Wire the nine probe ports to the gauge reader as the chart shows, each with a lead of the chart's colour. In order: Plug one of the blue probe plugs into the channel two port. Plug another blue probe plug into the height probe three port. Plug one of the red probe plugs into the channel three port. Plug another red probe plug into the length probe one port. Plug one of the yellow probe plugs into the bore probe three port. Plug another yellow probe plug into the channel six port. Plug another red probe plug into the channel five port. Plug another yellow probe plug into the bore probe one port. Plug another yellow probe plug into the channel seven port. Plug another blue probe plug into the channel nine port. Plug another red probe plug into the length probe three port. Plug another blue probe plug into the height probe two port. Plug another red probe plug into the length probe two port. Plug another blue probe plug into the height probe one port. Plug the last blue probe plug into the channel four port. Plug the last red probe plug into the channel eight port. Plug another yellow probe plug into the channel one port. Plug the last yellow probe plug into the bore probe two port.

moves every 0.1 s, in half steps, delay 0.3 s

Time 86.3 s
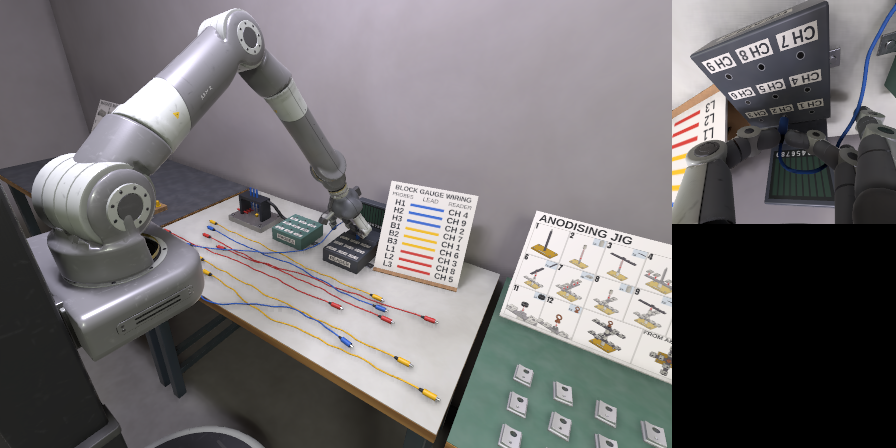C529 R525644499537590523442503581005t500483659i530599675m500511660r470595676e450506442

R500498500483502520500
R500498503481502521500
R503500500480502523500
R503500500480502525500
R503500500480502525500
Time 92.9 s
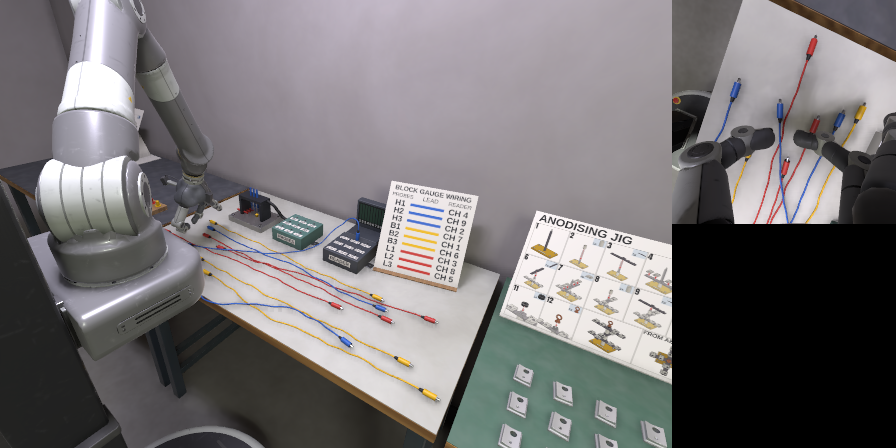C529 R387644501476596511526495596022t500477658i530625657m500522660r470625657e395494439

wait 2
R498512501505500509500
R497526500508498519500
R502532499511496525500e593522531
R500530500512496529500e605530531
R497530500513496531500e615540530
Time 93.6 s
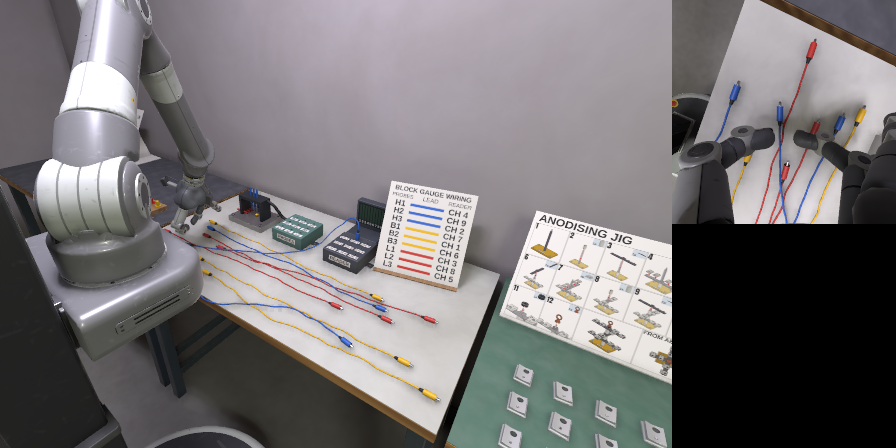C529 R386646501470594514526494596022t500477658i530625657m500522660r470625657e403495442

R497530500515496532500e614550526
R497530500515496532500e609560523
R500530500513494531500
R501530502512496526500
R501530502511498522500
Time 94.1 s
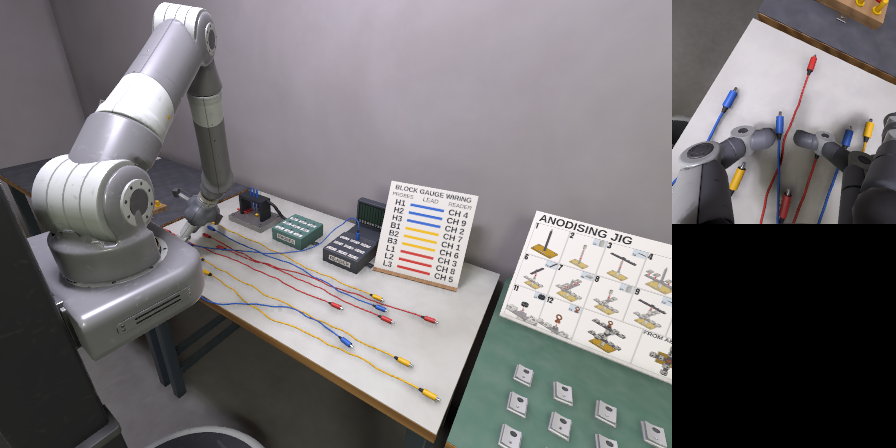C529 R385654501448582522524489597022t500477658i530625657m500522660r470625657e426504448

R502528499506498513500
R500524500
R499514498
hold
Rt500499501
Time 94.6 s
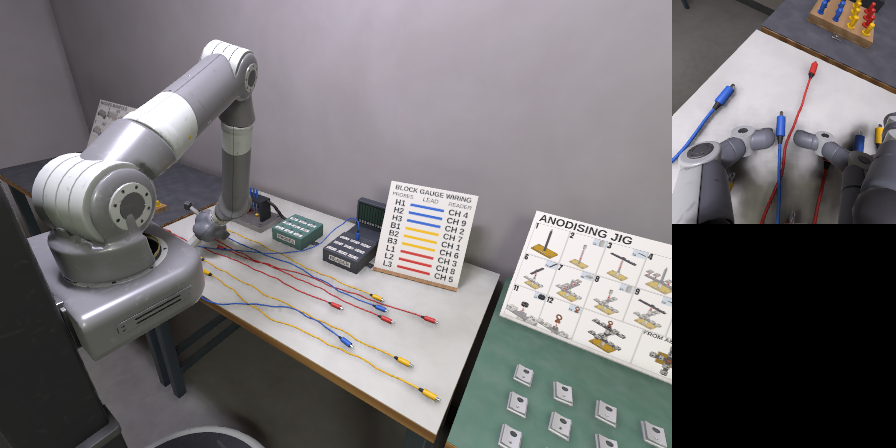C529 R385661501433569527523485596022t500477658i530625657m500522660r470625657e444520452

hold
Rt500503501m500496500
Rt500504501m500495500
Rm500495500
Rt500504500m500495500
Rt500503500m500495500
Rt500503500m500495500
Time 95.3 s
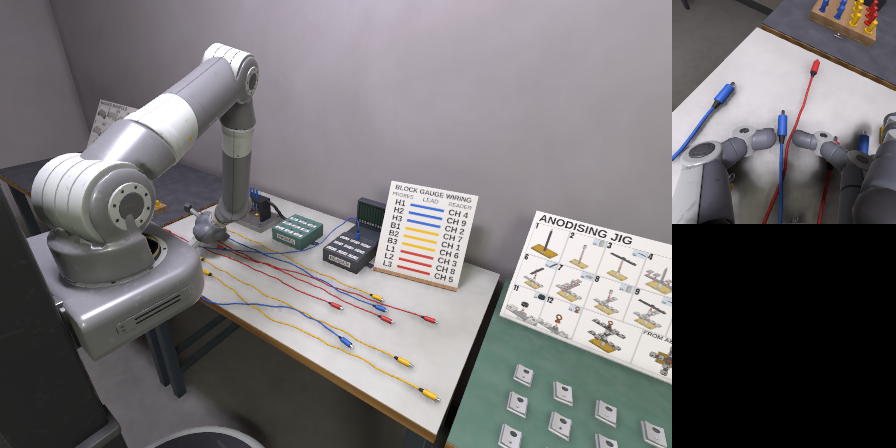C529 R385662501433569527523485596017t500479658i530625657m500519660r470625657e445521452

Rt500503500m500495500
Rt500504500m500495500
Rt500500499m500499499
Rt500504497i500497503m500491494r500498502
Rt500509494i500493506m500484489r500494505
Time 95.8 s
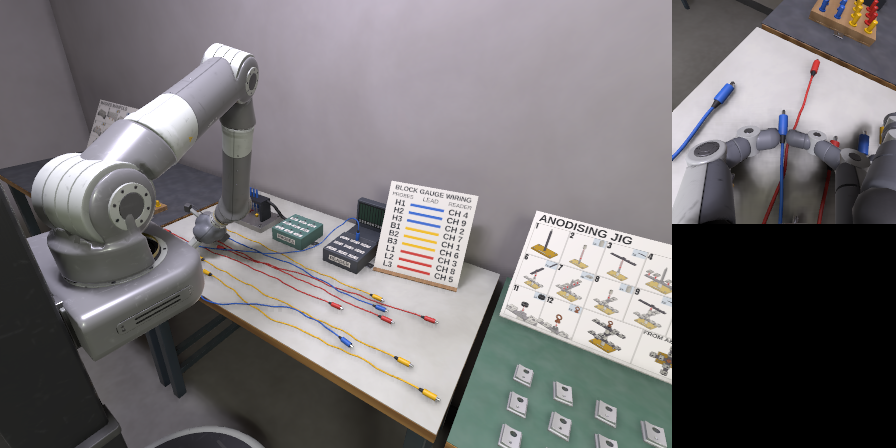C529 R385662501433569527523485596006t500483658i530625657m500512661r470625657e445521452

Ri500493506r500491508
Ri500492506m500483489r500492507
Rt500507496i500492506m500488493r500492506
R500498500t500508495i500492506m500486492r500491507
R506482498t500510495i500492505m500484491r500492506
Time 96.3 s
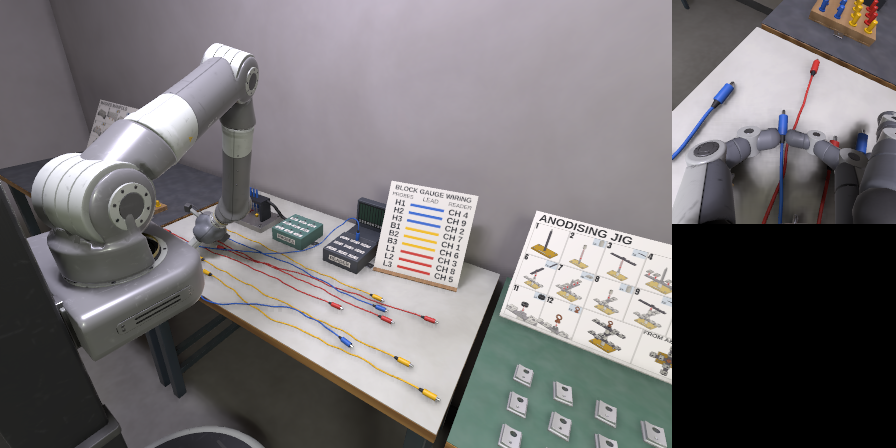C529 R385662501433569527523485596005t500483658i530619662m500512660r470620661e445521452

R512464495497500500500t500511494i500492505m500482490r500494504
R526440499496502493500t500510494i500492505m500483490
R540424500495506485500t500508495i500492505m500486492r500498501
R559416505493508480500t500510494i500493504m500485490r500496502
R580418510491510474500t500511493m500483489r500495503
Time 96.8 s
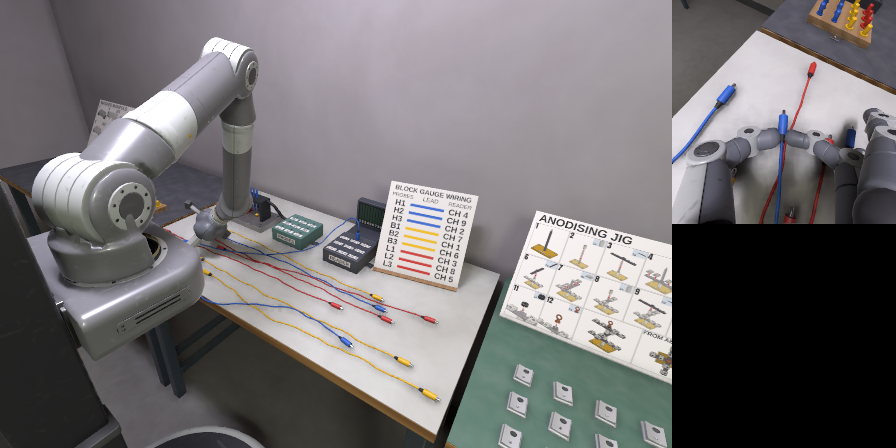C529 R387657501434570527523485596005t500483659i530606671m500511661r470608670e444513449

R592428519488512468500t500512492m500481487r500495503
R598438522489512465500t500514492i500498500m500479486r500496502
R600448525487514464500
R606456525484514463500i500498501r500498501e419478488
R608464528483514462500i500498501r500497501e420496502
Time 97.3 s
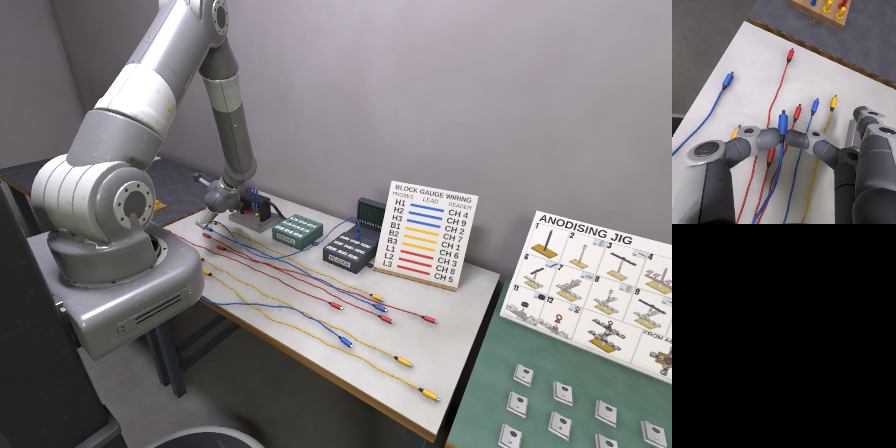C529 R405638503452584527528486595005t500483659i530599675m500511661r470603673e433493438

R610472533485514461500e427512513
R612478533483514459500
R612484533481514459500r500497501
R611490534481514459500
R611496534481514459500
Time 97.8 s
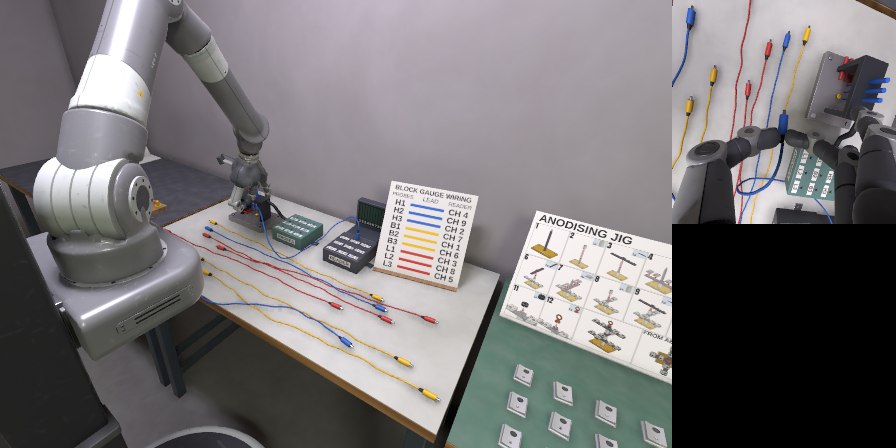C529 R438626510489598517538488592005t500483659i530595676m500511661r470598675e410490437

R614504534479514457500
R611512534478514456500
R602524533478514459500
R590534531477514461500e524622553
R568548521481510469500e537606540
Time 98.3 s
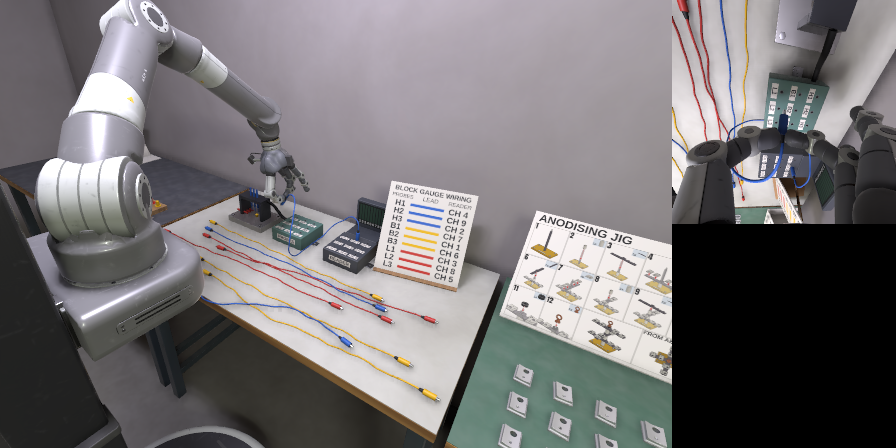C529 R470624518527596496546490588005t500483659i530595676m500511661r470595676e402512452

R542558512488506476500e523592527
R517554504494502487500
R504540502
R502522499t500511493i500499500m500483490r500498501
R502510499t500507495i500497501m500489494r500497501
